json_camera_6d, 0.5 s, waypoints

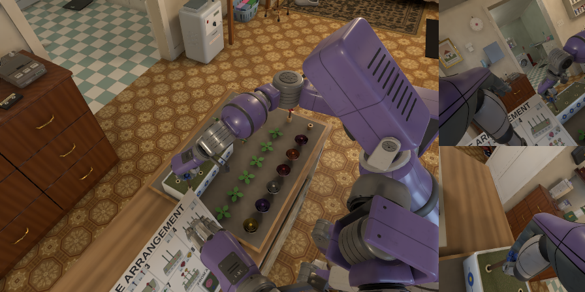R -104 100 919, -2 48 88, -98 18 -12, 0, tips 16 36 124, 17 55 125, 6 45 67, -10 41 59. L 2 194 557, -18 22 96, 63 77 -6, 96, tips 15 12 123, 21 -106 124, 4 -106 125, -13 -107 122. Base. Camera 909, -7 -62 -78
{"right": {"position": [-0.104, 0.100, 0.919], "rotation": [0.219, 0.860, -0.460, -0.976, 0.183, -0.122], "gripper": 0.000, "thumb": [0.016, 0.036, 0.124], "index": [0.017, 0.055, 0.125], "middle": [0.006, 0.045, 0.067], "ring": [-0.010, 0.041, 0.059]}, "left": {"position": [0.002, 0.194, 0.557], "rotation": [0.756, -0.594, 0.274, 0.630, 0.774, -0.062], "gripper": 0.096, "thumb": [0.015, 0.012, 0.123], "index": [0.021, -0.106, 0.124], "middle": [0.004, -0.106, 0.125], "ring": [-0.013, -0.107, 0.122]}, "base": [0.000, 0.000, 0.000]}

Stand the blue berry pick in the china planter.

{"right": {"position": [-0.104, 0.106, 0.926], "rotation": [0.221, 0.860, -0.460, -0.975, 0.184, -0.123], "gripper": 0.000, "thumb": [0.016, 0.041, 0.123], "index": [0.017, 0.049, 0.124], "middle": [0.006, 0.045, 0.067], "ring": [-0.010, 0.041, 0.059]}, "left": {"position": [0.002, 0.194, 0.557], "rotation": [0.756, -0.594, 0.274, 0.630, 0.774, -0.062], "gripper": 0.096, "thumb": [0.015, 0.012, 0.123], "index": [0.021, -0.106, 0.124], "middle": [0.004, -0.106, 0.125], "ring": [-0.013, -0.107, 0.122]}, "base": [0.000, 0.000, 0.000]}
